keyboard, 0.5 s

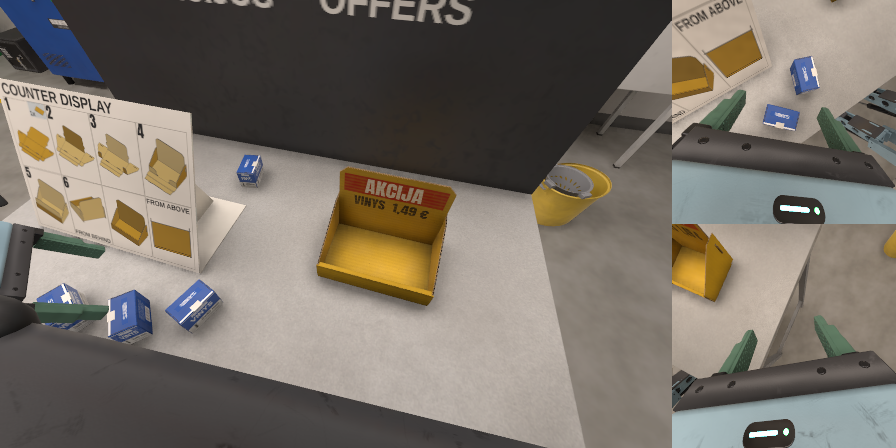R 444 298 106, -18 81 56, 95 -1 31, 80. L -348 361 180, 48 84 27, 50 -1 -87, 100. Base. Head 12 52. Camera 1299, 0 79 61, 100 0 0

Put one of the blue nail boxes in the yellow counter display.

L> a17 f42 s21 e5
